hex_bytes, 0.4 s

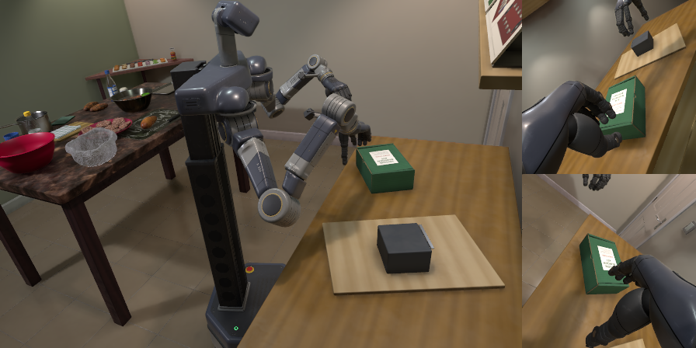R 226 524 1045, 7 99 12, 51 -14 85, 95, tips 15 -8 124, 21 101 126, 4 102 125, -13 102 122, -28 100 104. L 259 530 1450, 14 94 -31, -36 34 87, 21, tips 15 -29 125, 21 -65 125, 4 -65 126, -12 -65 121, -28 -67 109. Base. Camera 752, -5 48 87, 99 11 0

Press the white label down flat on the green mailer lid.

82E66A72F79B7D08C202A8008008008008008008008008008008008008008008008057FB800800800800C85800800800800800800800800800800800800800800800800800800
